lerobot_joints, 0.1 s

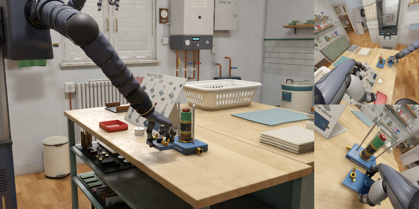R joints -18 79 -30 101 12 -24 78, 381 -487 57, -1 0 -100, 98 -19 -1, 53, tips 15 13 125, 24 81 125, 6 81 125, -10 43 56, -22 42 51. L joints 95 28 -53 104 100 -85 40, 425 -8 592, -26 -23 -94, -67 75 0, 47, tips 15 -4 125, 15 -89 126, 6 -43 74, -10 -40 66, -21 -39 59. Torso joints 925. Camera -324 -1482 436, 56 81 -19, 82 -57 0
{"right_j1.pos": -17.5, "right_j2.pos": 79.0, "right_j3.pos": -29.8, "right_j4.pos": 100.7, "right_j5.pos": 11.8, "right_j6.pos": -24.3, "right_j7.pos": 77.6, "right_grip.pos": 55, "right_thumb_x.pos": 15.5, "right_thumb_y.pos": 13.0, "right_thumb_z.pos": 124.6, "right_index_x.pos": 23.7, "right_index_y.pos": 81.3, "right_index_z.pos": 125.2, "right_middle_x.pos": 6.2, "right_middle_y.pos": 81.3, "right_middle_z.pos": 125.3, "right_ring_x.pos": -10.4, "right_ring_y.pos": 43.0, "right_ring_z.pos": 55.7, "right_little_x.pos": -22.1, "right_little_y.pos": 41.7, "right_little_z.pos": 51.1, "left_j1.pos": 94.8, "left_j2.pos": 28.3, "left_j3.pos": -53.0, "left_j4.pos": 104.4, "left_j5.pos": 99.9, "left_j6.pos": -85.3, "left_j7.pos": 39.6, "left_grip.pos": 49, "left_thumb_x.pos": 15.3, "left_thumb_y.pos": -3.9, "left_thumb_z.pos": 124.6, "left_index_x.pos": 14.9, "left_index_y.pos": -89.0, "left_index_z.pos": 125.6, "left_middle_x.pos": 6.2, "left_middle_y.pos": -43.3, "left_middle_z.pos": 74.4, "left_ring_x.pos": -9.6, "left_ring_y.pos": -39.9, "left_ring_z.pos": 66.2, "left_little_x.pos": -21.1, "left_little_y.pos": -39.1, "left_little_z.pos": 59.5, "t1.pos": 924.6}

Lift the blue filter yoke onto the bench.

{"right_j1.pos": -16.6, "right_j2.pos": 74.5, "right_j3.pos": -30.5, "right_j4.pos": 97.1, "right_j5.pos": 9.5, "right_j6.pos": -23.3, "right_j7.pos": 76.2, "right_grip.pos": 40, "right_thumb_x.pos": 16.7, "right_thumb_y.pos": 40.7, "right_thumb_z.pos": 118.7, "right_index_x.pos": 22.3, "right_index_y.pos": 68.6, "right_index_z.pos": 123.5, "right_middle_x.pos": 6.0, "right_middle_y.pos": 68.6, "right_middle_z.pos": 122.1, "right_ring_x.pos": -10.7, "right_ring_y.pos": 42.6, "right_ring_z.pos": 55.9, "right_little_x.pos": -21.4, "right_little_y.pos": 40.9, "right_little_z.pos": 51.7, "left_j1.pos": 94.9, "left_j2.pos": 28.4, "left_j3.pos": -53.0, "left_j4.pos": 104.4, "left_j5.pos": 100.0, "left_j6.pos": -85.3, "left_j7.pos": 39.5, "left_grip.pos": 49, "left_thumb_x.pos": 15.2, "left_thumb_y.pos": -4.0, "left_thumb_z.pos": 124.6, "left_index_x.pos": 14.9, "left_index_y.pos": -88.4, "left_index_z.pos": 125.6, "left_middle_x.pos": 6.2, "left_middle_y.pos": -43.0, "left_middle_z.pos": 74.2, "left_ring_x.pos": -9.6, "left_ring_y.pos": -40.8, "left_ring_z.pos": 65.9, "left_little_x.pos": -20.9, "left_little_y.pos": -39.9, "left_little_z.pos": 59.1, "t1.pos": 923.7}
